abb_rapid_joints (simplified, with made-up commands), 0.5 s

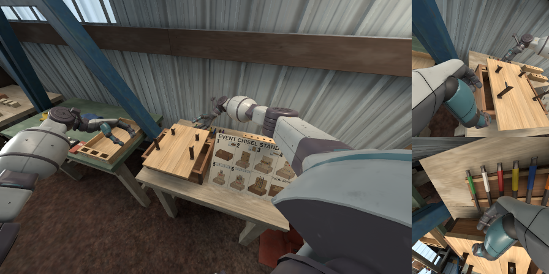R joints 71 45 -71 43 -48 79 -104, 793 -372 136, 8 100 0, 1 0 -100, 37, tips 22 29 153, 30 86 154, 6 86 154. L joints 70 22 -47 58 97 -82 1, 775 35 234, -63 -44 -64, -71 67 23, 69, tips 21 -14 153, 30 -103 155, 6 -103 154. Torso joints 551. Base. Head -32 44. Camera 121 -43 735, 61 -38 -69, -53 -85 0
T_ROB_R: MoveAbsJ [70.6,45.2,-71.1,42.9,-47.6,78.7,-104.0], v10, fine, tool0;
T_ROB_R: g_MoveTo 36.6;
T_ROB_R: Set_thumb [21.5,29.2,153.1];
T_ROB_R: Set_index [29.7,86.0,154.4];
T_ROB_R: Set_middle [6.0,86.4,154.5];
T_ROB_L: MoveAbsJ [70.3,22.1,-47.5,58.4,97.3,-82.2,1.2], v10, fine, tool0;
T_ROB_L: g_MoveTo 68.9;
T_ROB_L: Set_thumb [21.2,-13.5,153.4];
T_ROB_L: Set_index [29.7,-103.1,154.7];
T_ROB_L: Set_middle [6.0,-102.7,154.5];
Set_torso [551.2];
Set_base [0.0,0.0,0.0];
Set_head [-32.1,43.9];

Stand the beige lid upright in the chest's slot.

T_ROB_R: MoveAbsJ [68.3,48.1,-70.9,51.7,-47.8,73.5,-100.6], v80, fine, tool0;
T_ROB_R: g_MoveTo 36.2;
T_ROB_R: Set_thumb [21.6,28.7,153.3];
T_ROB_R: Set_index [29.6,86.1,154.2];
T_ROB_L: g_MoveTo 69.3;
T_ROB_L: Set_thumb [20.9,-13.2,153.3];
T_ROB_L: Set_index [29.7,-103.2,154.7];
T_ROB_L: Set_middle [6.0,-101.8,154.5];
